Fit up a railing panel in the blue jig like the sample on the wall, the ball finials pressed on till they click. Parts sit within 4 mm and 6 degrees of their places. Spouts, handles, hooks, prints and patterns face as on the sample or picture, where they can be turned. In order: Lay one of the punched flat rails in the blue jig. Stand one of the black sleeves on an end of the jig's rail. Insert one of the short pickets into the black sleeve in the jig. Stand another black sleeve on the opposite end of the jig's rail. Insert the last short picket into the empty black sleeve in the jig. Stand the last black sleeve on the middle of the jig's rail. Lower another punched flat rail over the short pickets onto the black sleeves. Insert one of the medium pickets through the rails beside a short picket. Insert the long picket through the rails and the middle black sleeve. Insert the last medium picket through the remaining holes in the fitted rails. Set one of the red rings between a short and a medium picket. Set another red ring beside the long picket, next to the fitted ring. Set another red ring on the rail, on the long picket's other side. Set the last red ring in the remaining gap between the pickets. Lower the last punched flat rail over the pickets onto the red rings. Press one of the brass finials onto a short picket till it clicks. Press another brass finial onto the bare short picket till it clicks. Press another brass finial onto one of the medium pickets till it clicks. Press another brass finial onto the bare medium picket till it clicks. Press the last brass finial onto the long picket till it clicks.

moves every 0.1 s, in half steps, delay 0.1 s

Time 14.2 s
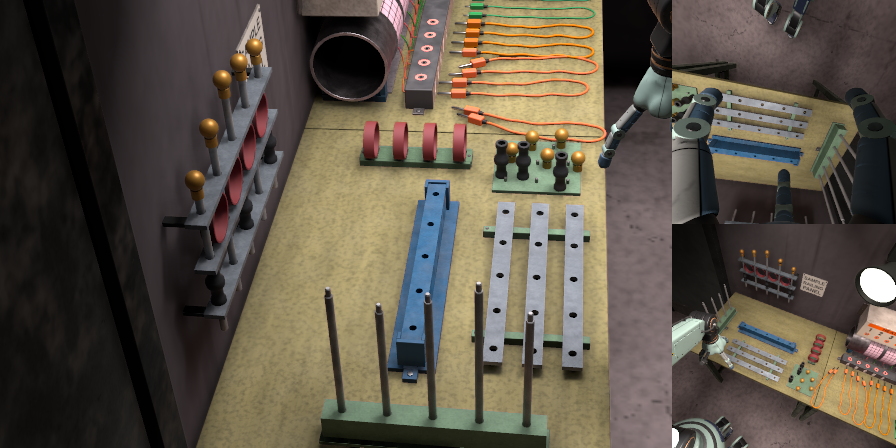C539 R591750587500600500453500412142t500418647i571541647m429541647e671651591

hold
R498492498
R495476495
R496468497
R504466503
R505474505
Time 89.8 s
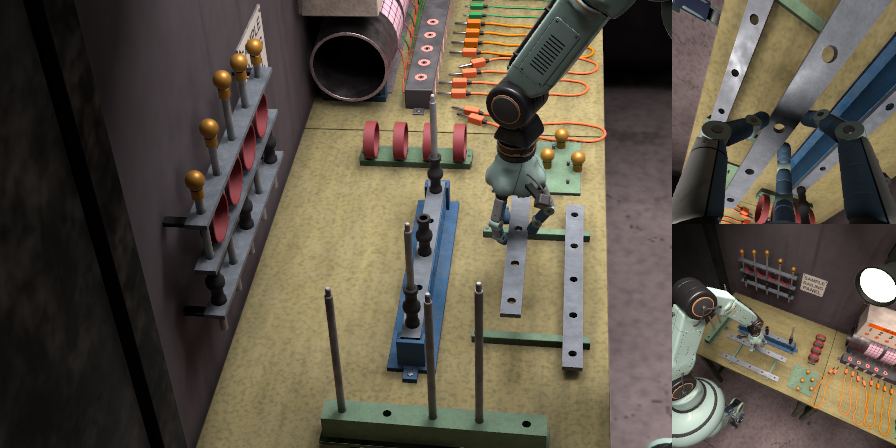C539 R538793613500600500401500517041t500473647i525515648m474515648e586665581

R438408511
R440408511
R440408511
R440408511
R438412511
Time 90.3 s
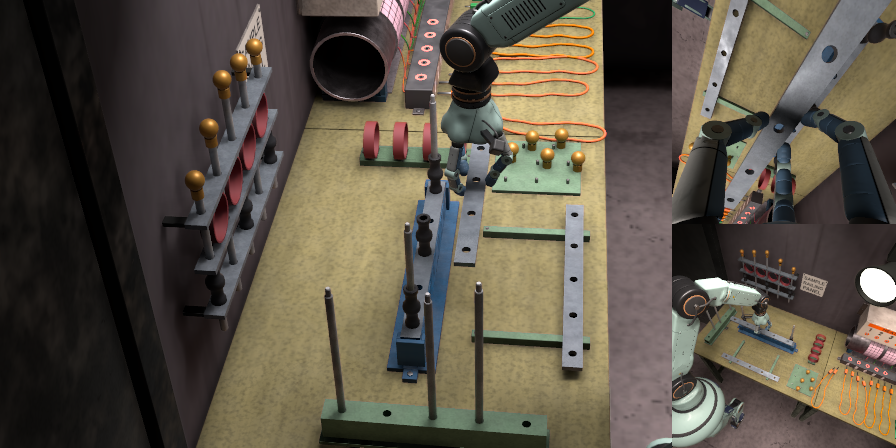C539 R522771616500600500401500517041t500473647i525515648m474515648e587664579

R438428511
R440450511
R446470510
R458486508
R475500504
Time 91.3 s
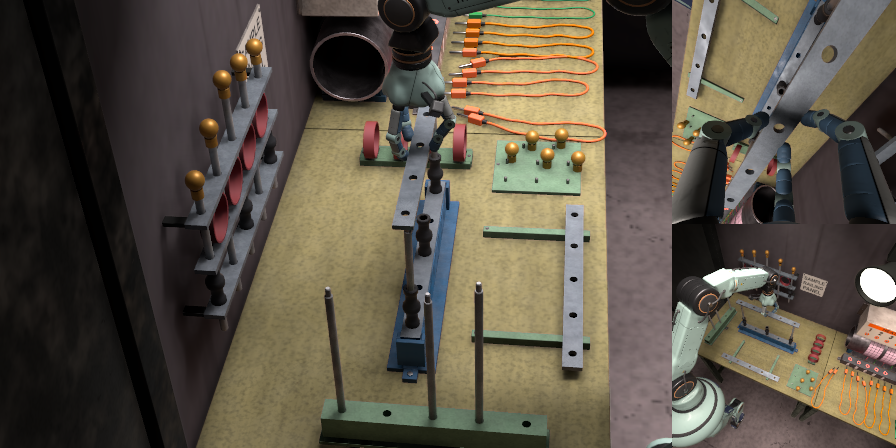C539 R504760620500600500401500517041t500473647i525515648m474515648e578670582

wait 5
R500498500
R502502498502500500500
R502506498502498502500
R500506498
R500504500
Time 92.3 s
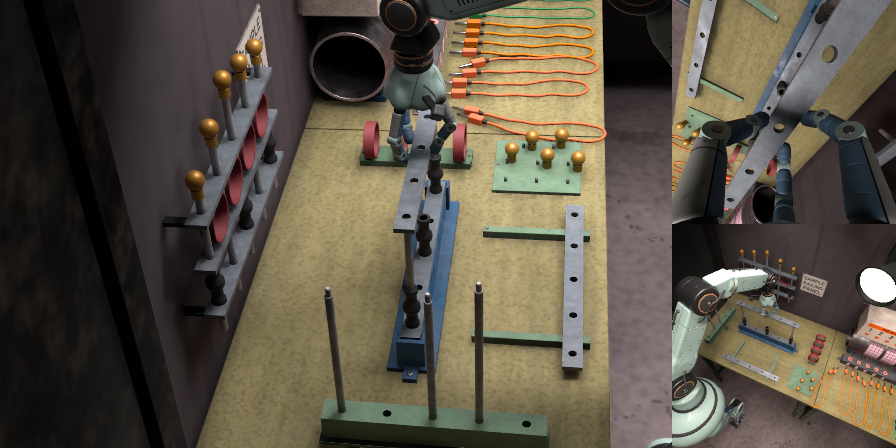C539 R504762620499600501401499516041t500473647i525515648m474515648e578670582

R500506500
R502506500
R502506498
R500504498
R500506500
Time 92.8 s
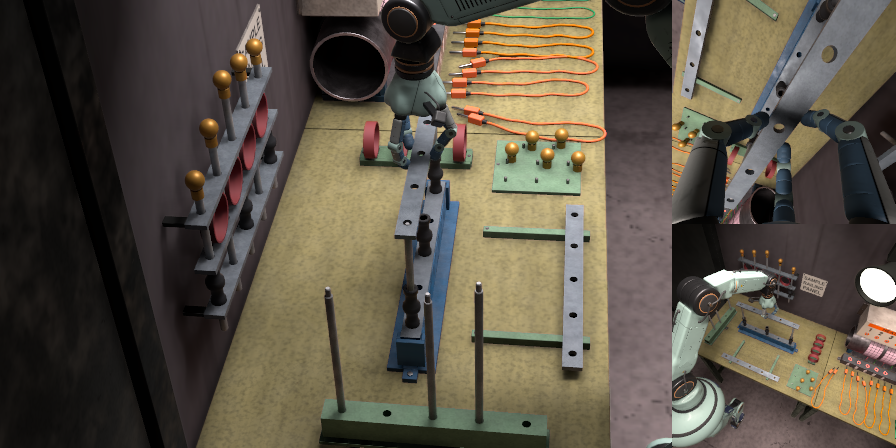C539 R504765619499600501401499516041t500473647i525515648m474515648e577671582

R500506500
R502506500
R500502500
hold
hold
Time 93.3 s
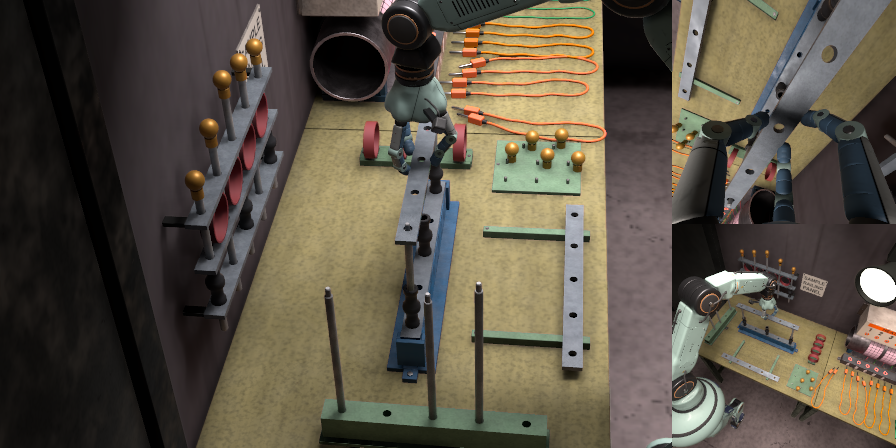C539 R504767620499600501401499516041t500473647i525515648m474515648e577671582

hold
R502512500
R502534500
R502554498
R500564498
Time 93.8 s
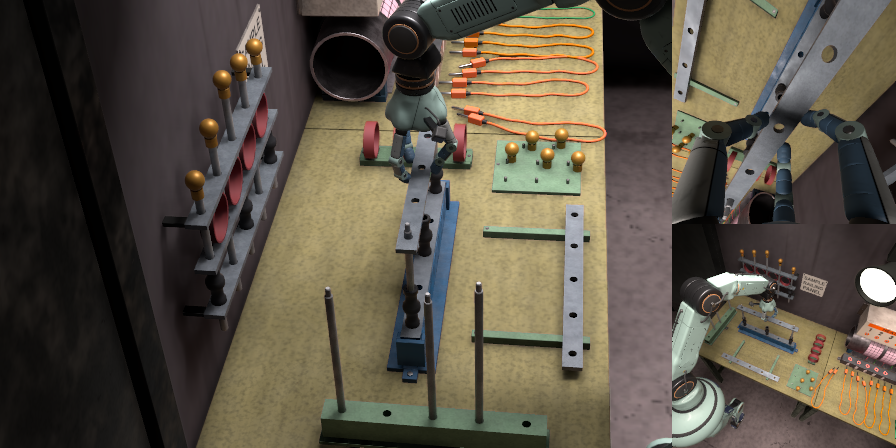C539 R504774620499600501401499516041t500473647i525515648m474515648e575673583

R500570500
R500570500
R500558500
R502546500
R502528500
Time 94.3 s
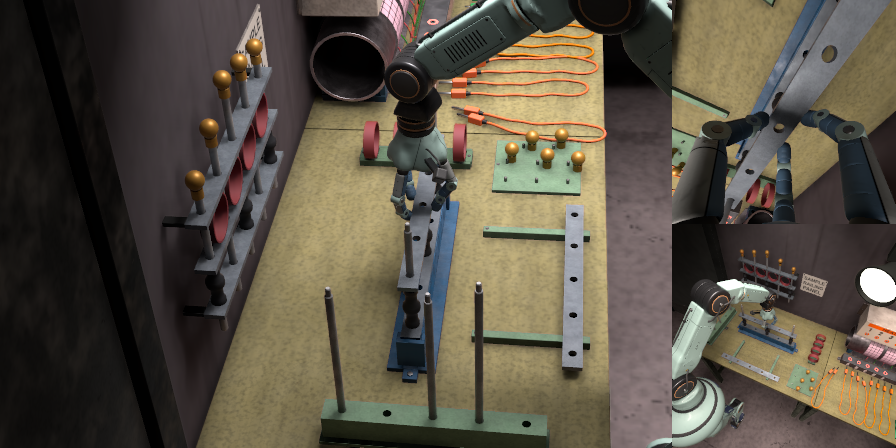C539 R504792619499600501401499516041t500473647i525515648m474515648e568680586

R502514500
R500504498
R500498498
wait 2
R502502500t500507497i499499499m501499499
Rt500499500i499500500m500500501
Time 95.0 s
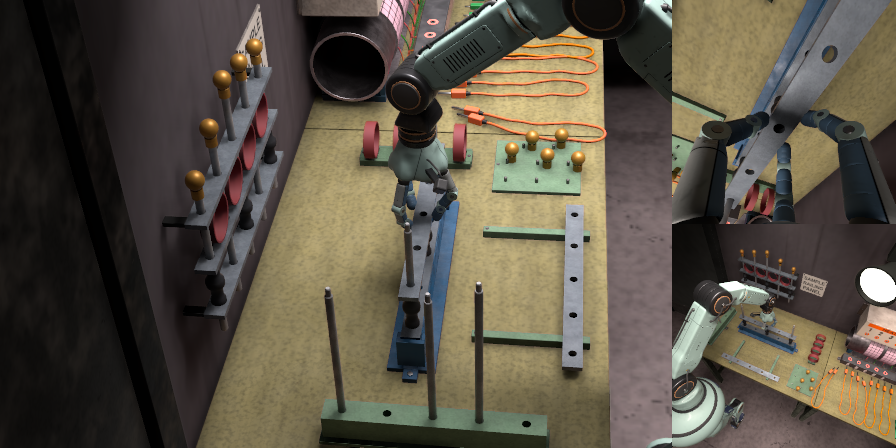C539 R504795619499600501401499516041t500473647i525515648m474515648e568681587

Rt500498500i502501500m498501500
R500502500t500496500i504501500m496501500
Rt500492499i508503499m493503498
Ri506502499m494502499
Rt500496500i502501499m498501499
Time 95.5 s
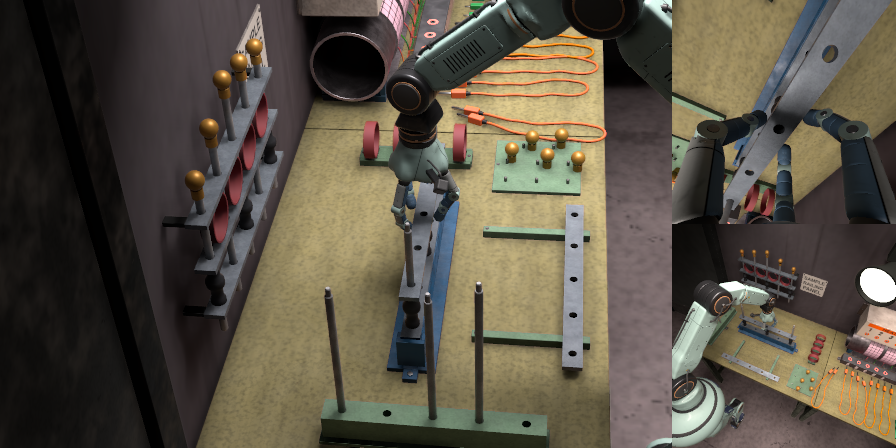C539 R504795619499600501401499516054t500466647i531518648m470518647e567681587

R500496500t500505500i494496499m506497499
R500482500t500505500i495497499m506497499
R501464496t500505500i495497500m505497500
R505446479500496500500t500505500i496497500m504497500
R509436457500492500500t500505500i496498500m504497500
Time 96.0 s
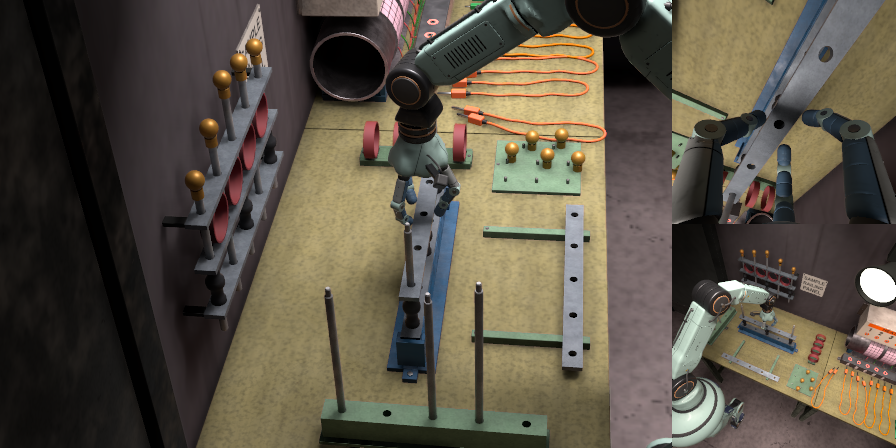C539 R504790619499600501401499516045t500469647i527515647m474515647e570677585

R512436433500488500500t500503499i496498499m504498499
R515442417500486500500t500508497i490494496m510494496
R515444413500484498500t500501500i499499500m501500500
R515446413498484498500m498501501
R514446411498484498500t500497502
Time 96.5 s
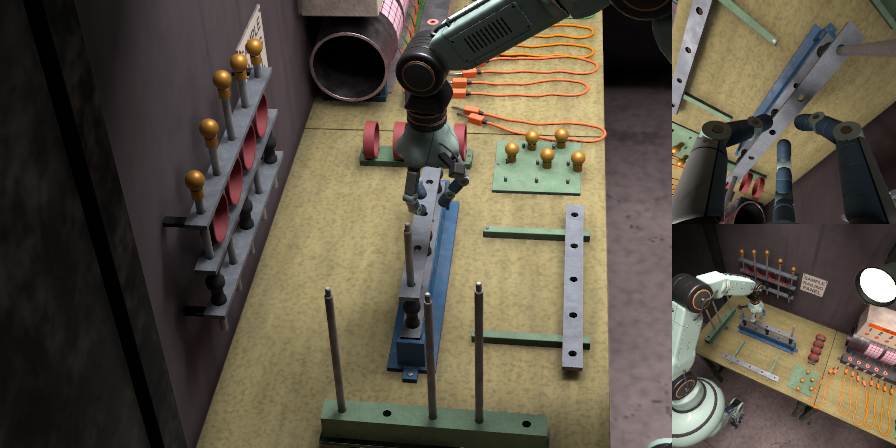C539 R508773599499600501400499503030t500476646i520511645m480511645e581666573

R512448411500484498500
R508450408500484500500t500499500
R504454408498484500500
R498458405498484500500
R493462402498484498500
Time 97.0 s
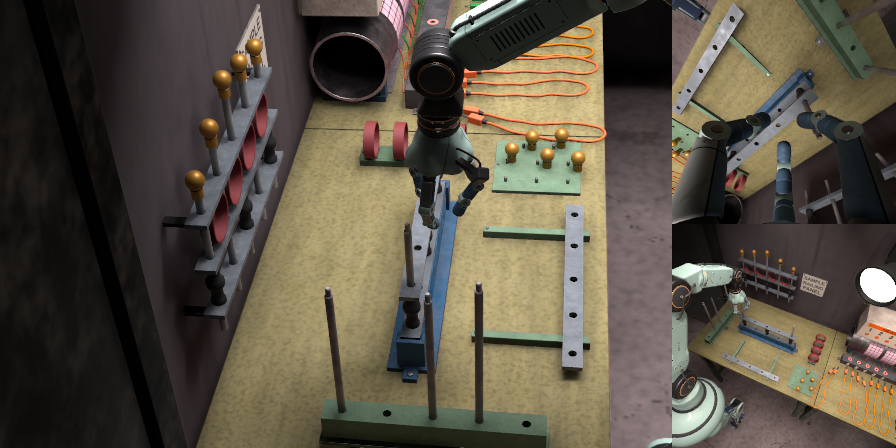C539 R510760574499600502401499488036t500474647i522513646m478513646e590660563

R487468401498484498500
R483472402498484500500
R481474402498484500500
R480476404498486500500
R483480414498488500500
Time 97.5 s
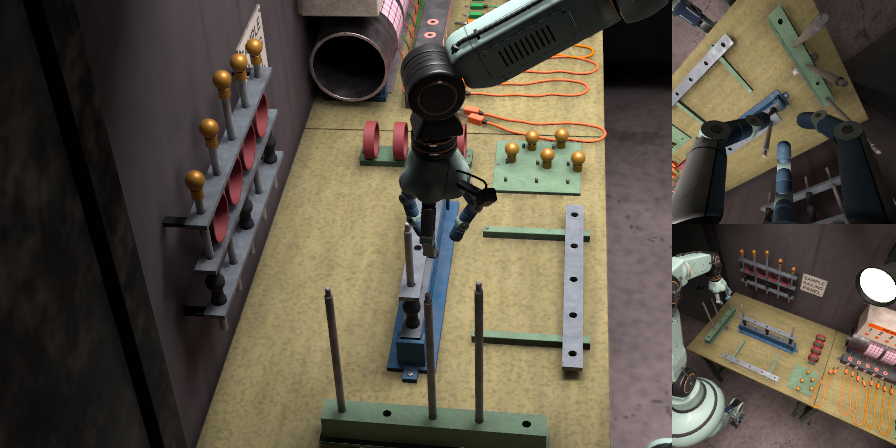C539 R506751547500600501404500473036t500474646i522513646m478513646e588661556

R485486429498488500500
R489500450500492500500
R493514467500494500500
R495518481
R497516491
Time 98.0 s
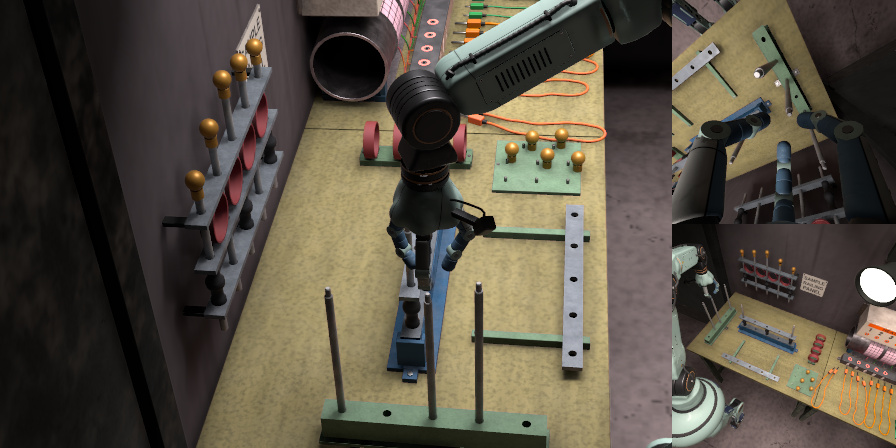C539 R502751531500600501406500465036t500474646i522513646m478513646e584664551

R500512498
R500508500
hold
hold
hold
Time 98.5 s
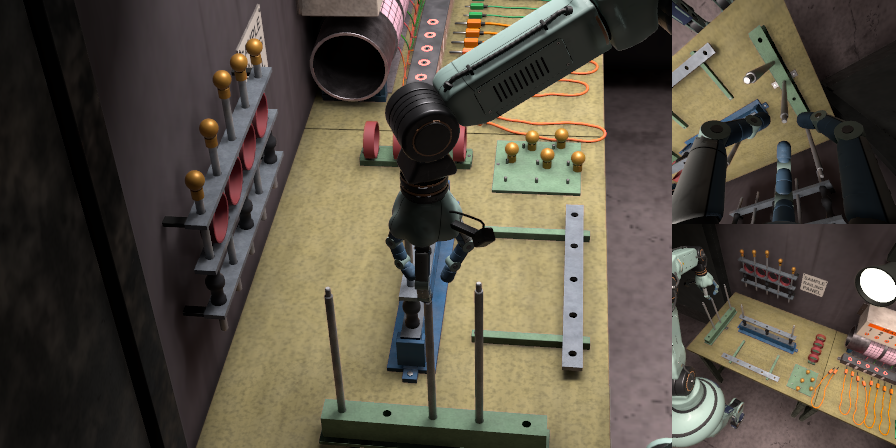C539 R502753531500600501406500466036t500474646i522513646m478513646e583664551

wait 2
R500528502t500505500i496498500m504498500
R500558502
R498576502t500505500i496498500m504498500
R498582500t500505500i496498500m504498500
R500572500t500505500i496498500m504498500
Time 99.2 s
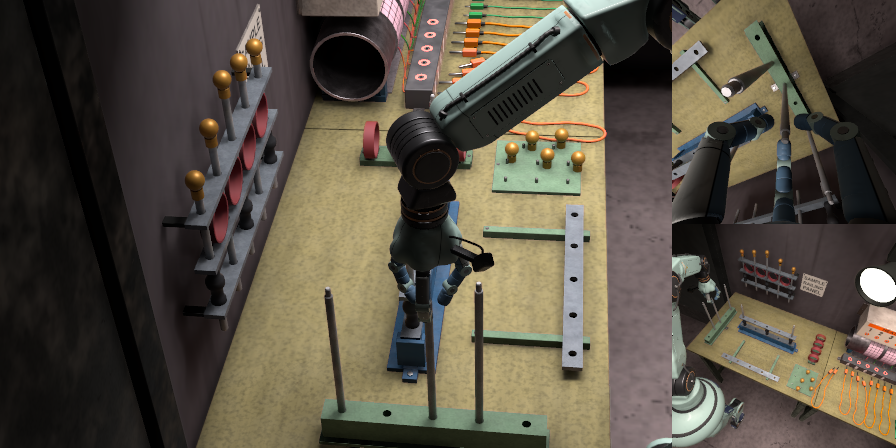C539 R502771531500600501406501465023t500481647i517510646m483510646e578667550

R500556500t500505500i496498500m504498500
R500534500t500505500i496498500m504497500
R500518500t500505500i496498500m504497500
R500508500t500505500i496497500m504497500
Rt500505500i496497500m504498500
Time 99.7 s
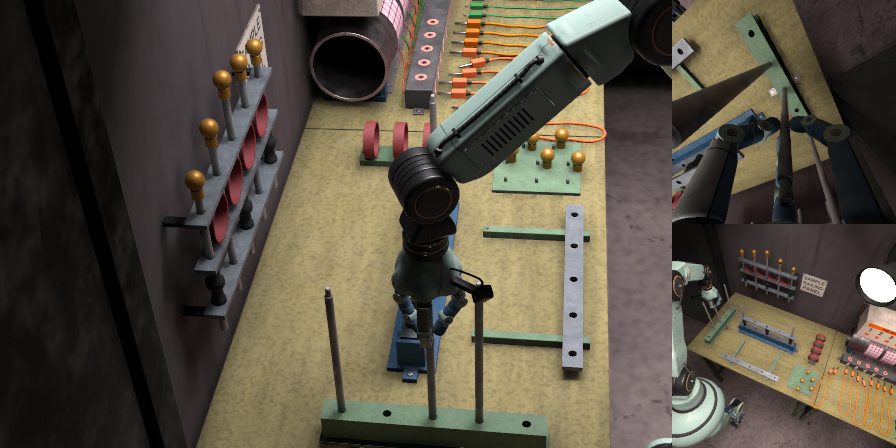C539 R502777531500600501406500465011t500488647i512507647m488507647e575670549

Rt500503500i496497500m504498500
Rt500501499i498499499m502499499
Rt500510494i487492492m512493492
Rt500519489i477487483m522487484
R500496500t500524485i471483476m528484477
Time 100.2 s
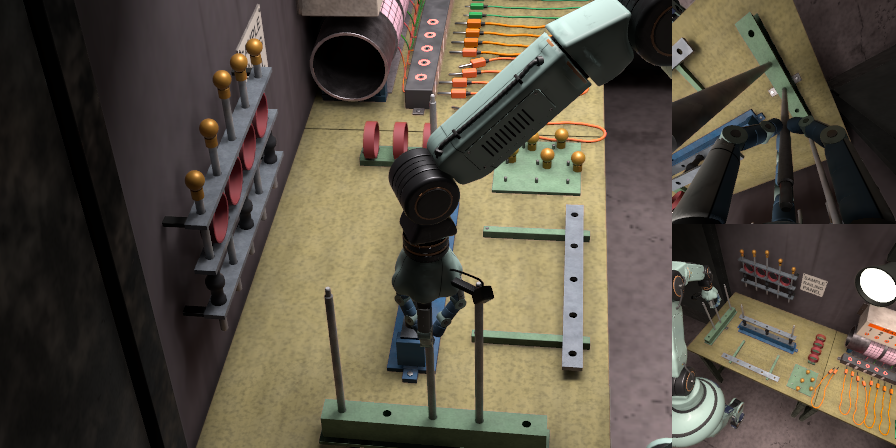C539 R502778531500600501406500465005t500491646i510506646m490505646e575670549

R500480500t500520487i474485480m525486481
R500460500t500515491i480488486m520489486
R501434504
R504418513t500517490i477486483m523487484
R508426544t500519488i474484480m525486481
